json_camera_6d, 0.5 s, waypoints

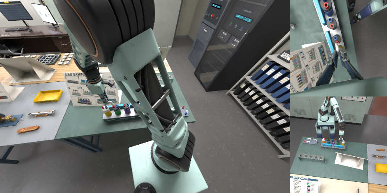R -251 29 629, 0 62 78, 13 78 -62, 9. Base. Head -16 52. Camera 753, 0 -62 -79
{"arm": {"position": [-0.251, 0.029, 0.629], "rotation": [0.992, -0.100, 0.076, 0.126, 0.777, -0.617], "gripper": 0.009}, "base": [0.000, 0.000, 0.000], "head": [-0.280, 0.906]}

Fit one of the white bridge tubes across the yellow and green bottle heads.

{"arm": {"position": [-0.250, 0.032, 0.633], "rotation": [0.991, -0.107, 0.082, 0.135, 0.777, -0.615], "gripper": 0.000}, "base": [0.000, 0.000, 0.000], "head": [-0.280, 0.905]}
